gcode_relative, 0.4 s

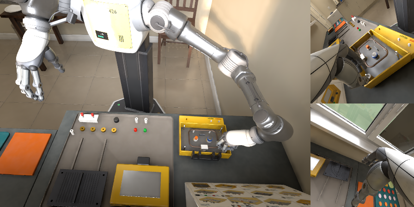R 562 38 442, 0 0 -100, 100 0 0, 104, tips 9 -10 133, 25 112 135, 7 113 135, -11 113 131. L 400 655 78, 0 0 -100, -15 99 0, 20, tips 16 -32 134, 25 -69 136, 7 -69 135, -11 -44 71. Base. Camera 856 467 836, -61 -20 -77, -30 95 0

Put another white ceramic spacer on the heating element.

T1 G91 G1 X-0.3 Y-0.3 Z0.2
T2 G91 G1 X-9.7 Y-69.8 Z37.2 A0.1 B-0.2 C-10.5 S24.6
T2 M100 (thumb) 0.2 1.1 0.0
T2 M100 (index) 0.0 -1.3 0.0
T2 M100 (middle) 0.0 -2.4 -0.7
